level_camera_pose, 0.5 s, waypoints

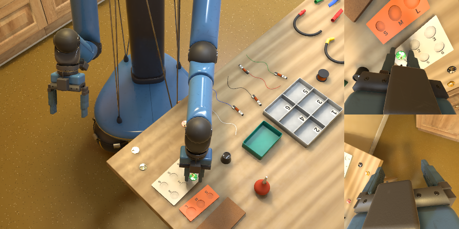R -305 1218 779, -3 77 -64, -97 12 19, 94. L 91 1331 609, -1 98 -19, -100 0 8, 32. Camera 2156, 1 85 53, 100 -2 0
R424805445497577436403512519094 L523833402499598481400500508032

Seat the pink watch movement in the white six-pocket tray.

L517829447495595469401500516037
